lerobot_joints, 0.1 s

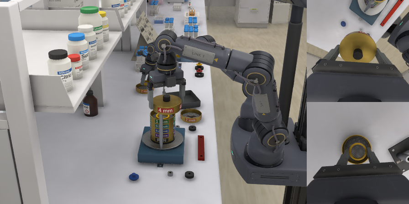R joints 24 53 -11 39 -9 61 0, 636 -550 59, 25 -14 -96, -48 -88 0, 54. L joints 17 16 31 65 -29 104 -56, 454 303 330, 0 0 -100, -89 -46 0, 106. Torso joints 535. Base. Camera 366 1584 937, 10 -90 -43, -99 -10 -1
{"right_j1.pos": 23.5, "right_j2.pos": 53.2, "right_j3.pos": -11.3, "right_j4.pos": 39.4, "right_j5.pos": -8.7, "right_j6.pos": 60.9, "right_j7.pos": 0.1, "right_grip.pos": 50, "left_j1.pos": 17.1, "left_j2.pos": 16.3, "left_j3.pos": 30.7, "left_j4.pos": 65.3, "left_j5.pos": -28.7, "left_j6.pos": 103.7, "left_j7.pos": -56.2, "left_grip.pos": 96, "t1.pos": 534.7, "forward.pos": 0.0, "left.pos": 0.0, "turn_left.pos": 0.0}

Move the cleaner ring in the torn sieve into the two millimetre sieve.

{"right_j1.pos": 23.3, "right_j2.pos": 54.4, "right_j3.pos": -11.4, "right_j4.pos": 40.1, "right_j5.pos": -8.7, "right_j6.pos": 59.2, "right_j7.pos": 0.8, "right_grip.pos": 39, "left_j1.pos": 17.1, "left_j2.pos": 16.3, "left_j3.pos": 30.7, "left_j4.pos": 65.1, "left_j5.pos": -28.7, "left_j6.pos": 103.8, "left_j7.pos": -56.2, "left_grip.pos": 84, "t1.pos": 534.8, "forward.pos": -0.1, "left.pos": -0.1, "turn_left.pos": 0.0}
